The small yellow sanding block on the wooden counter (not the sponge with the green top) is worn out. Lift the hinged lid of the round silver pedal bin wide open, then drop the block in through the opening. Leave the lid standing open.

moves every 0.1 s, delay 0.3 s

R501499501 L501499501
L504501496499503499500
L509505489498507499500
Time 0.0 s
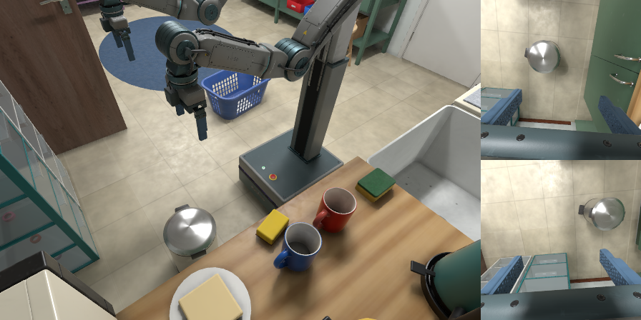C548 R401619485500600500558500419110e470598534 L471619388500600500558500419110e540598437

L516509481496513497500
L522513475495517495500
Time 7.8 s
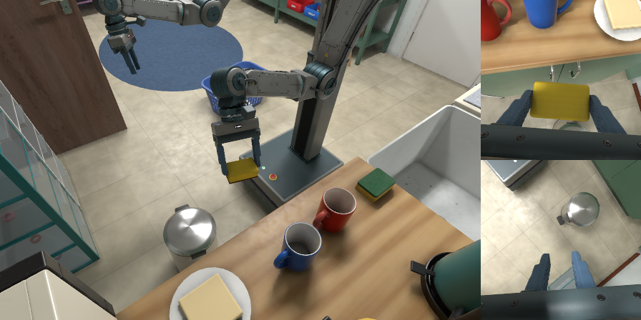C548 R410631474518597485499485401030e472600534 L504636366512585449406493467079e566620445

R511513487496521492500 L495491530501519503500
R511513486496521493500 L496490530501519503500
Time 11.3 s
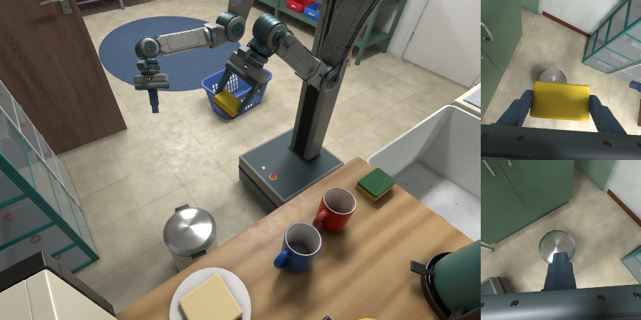C548 R427657448508579439401500487000e493617538 L494622416450583475427475564079e578632473

R500523501e498523500 L501523500e499523499
R500528501e498525500 L501527500e501526500
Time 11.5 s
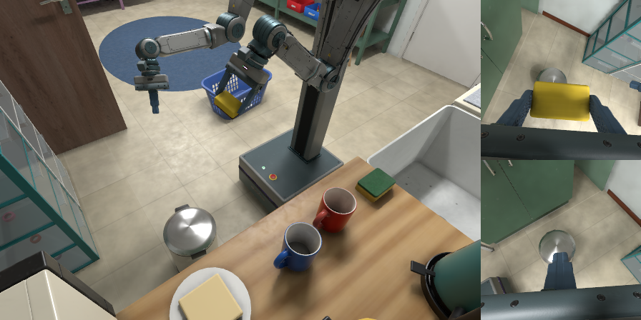C548 R427658449508579439401500487000e493618538 L494623416450583475427476564079e578633473

R501530500e499525500 L501530501e502527501
R501528500e499525500 L501528501e500526500
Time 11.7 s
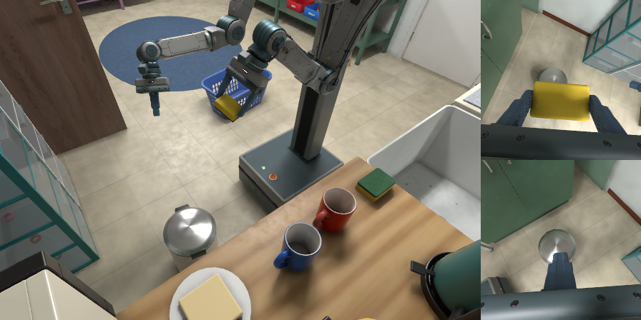C548 R427662449508579439401500487000e493622538 L494626416450583475427476564079e578636473

R501526500e499525500 L500527501e500526500
R501525501e499525500 L500525501e499525499
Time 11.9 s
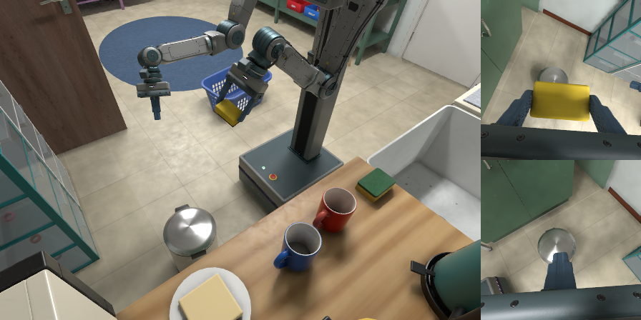C548 R426667449508579439401500487000e493626538 L494631415450583475427476564079e579641473

R500524501e499525500 L501524501e498525499
R500524501e499525500 L501523501e498525499
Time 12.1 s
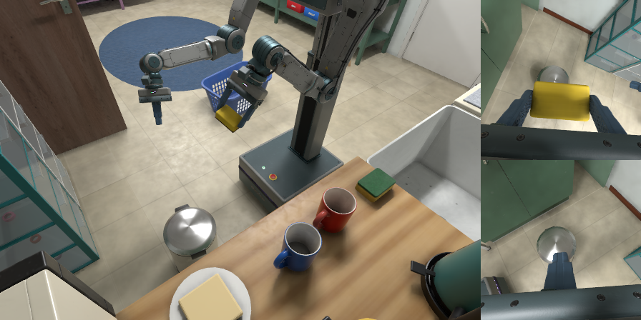C548 R427672449508579439401500487000e493631538 L494637415450583475427476564079e579646473

R500524501e499525500 L501524501e499525499
R501523501e499525500 L501524501e498525499
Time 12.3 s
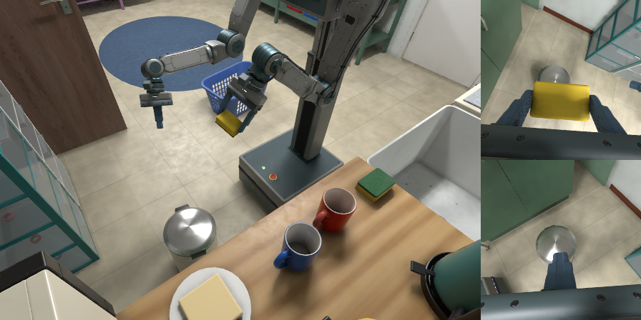C548 R427677449508579439401500487000e493635538 L494642415450583475427475564079e579650474

R501524500e499525500 L501525501e499525499
R501525500e499525499 L501525501e499526499
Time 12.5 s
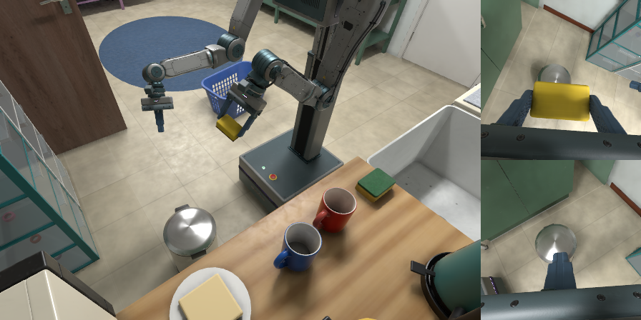C548 R426682449508579439401500487000e493640539 L494646416450583475427476564079e579655474

R501524500e499525499 L501524500e498526498
R501524501e499526500 L500524500e498526498
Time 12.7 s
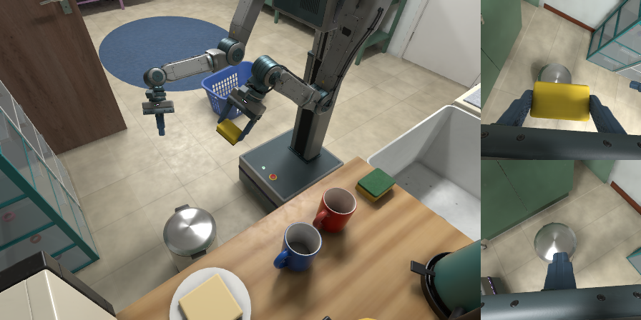C548 R426686449508579439401500487000e493645539 L494651416450583475427476564079e579660474

R500524501e499526500 L500524500e498526499
R500525501e499526500 L501525501e499526499
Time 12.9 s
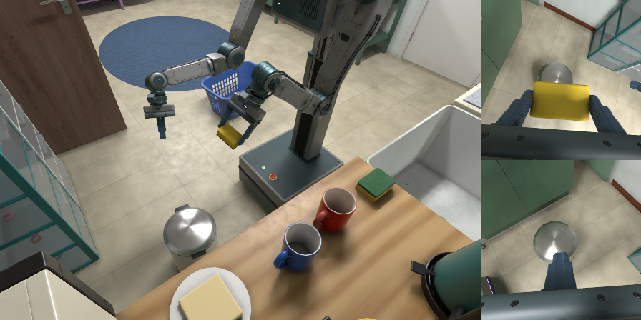C548 R427691449508579439401500487000e493649538 L494655416450583475427476564079e579664474

R500526501e499526500 L501526501e500526500
R501525500e499525500 L501525501e499526499
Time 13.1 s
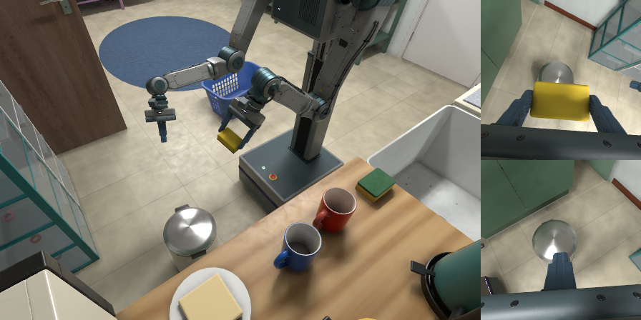C548 R427695449508579439401500487000e493654538 L494660415450583475427476564079e579669473

R501525500e499525500 L501525501e499526499
R501525500e499525500 L501524501e499526499
